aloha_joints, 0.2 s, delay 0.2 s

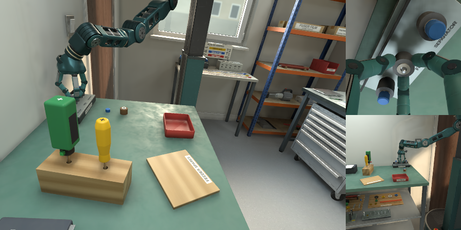R joints -60 54 40 -35 -75 -117, 434 487 71, 0 0 -100, -100 0 0, 26, tips 0 -21 152, 19 11 152, -18 11 152. Torso joints 690. Base. Camera 150 1226 393, -14 -88 -45, -99 9 13
[-1.044, 0.950, 0.706, -0.612, -1.304, -2.043, 0.18, 0.000, -0.021, 0.152, 0.019, 0.011, 0.152, -0.018, 0.011, 0.152, 0.690, 0.000, 0.000, 0.000]

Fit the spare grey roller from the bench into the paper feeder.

[-1.044, 0.954, 0.685, -0.614, -1.291, -2.033, 0.18, 0.000, -0.022, 0.152, 0.020, 0.012, 0.152, -0.019, 0.011, 0.152, 0.690, 0.000, 0.000, 0.000]
